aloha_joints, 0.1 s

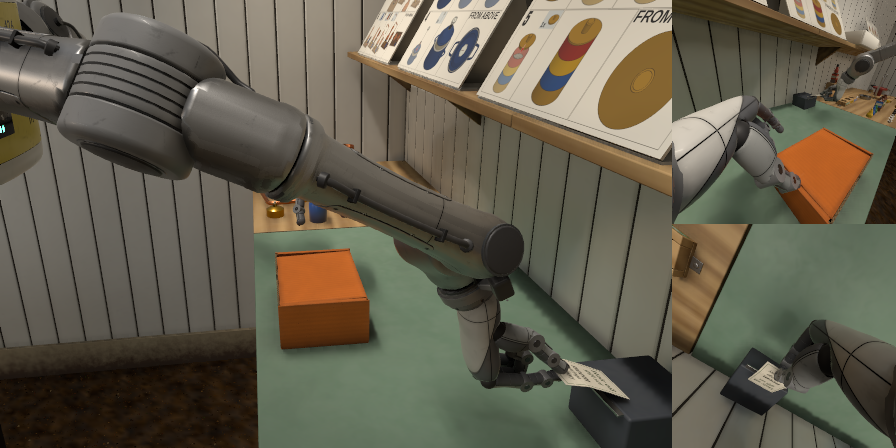R joints 75 49 -102 54 -84 30 22, 842 -325 900, 93 5 -37, -37 -1 -93, 0, tips 18 46 133, 18 56 135, 7 47 71, -11 44 63. L joints 26 58 -42 115 75 -26 30, 596 157 942, -8 -70 -71, -91 34 -23, 50, tips 11 -6 134, 16 -96 135, 7 -47 80, -11 -43 72. Torso joints 781. Base. Camera 532 -886 1304, 8 94 -35, 100 -9 -1
[0.455, 1.014, -0.736, 2.001, 1.304, -0.456, 0.531, 0.48, 0.011, -0.006, 0.134, 0.016, -0.096, 0.135, 0.007, -0.047, 0.080, -0.011, -0.043, 0.072, 1.308, 0.849, -1.774, 0.945, -1.470, 0.529, 0.391, 0.00, 0.018, 0.046, 0.133, 0.018, 0.056, 0.135, 0.007, 0.047, 0.071, -0.011, 0.044, 0.063, 0.781, 0.000, 0.000, 0.000]

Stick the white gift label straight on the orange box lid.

[0.454, 1.015, -0.736, 2.002, 1.303, -0.456, 0.532, 0.48, 0.012, -0.005, 0.134, 0.016, -0.097, 0.136, 0.007, -0.047, 0.080, -0.011, -0.043, 0.072, 1.375, 0.931, -1.847, 1.138, -1.592, 0.525, 0.584, 0.00, 0.022, 0.079, 0.116, 0.024, 0.026, 0.117, 0.007, 0.048, 0.068, -0.011, 0.045, 0.061, 0.781, 0.000, 0.000, 0.000]
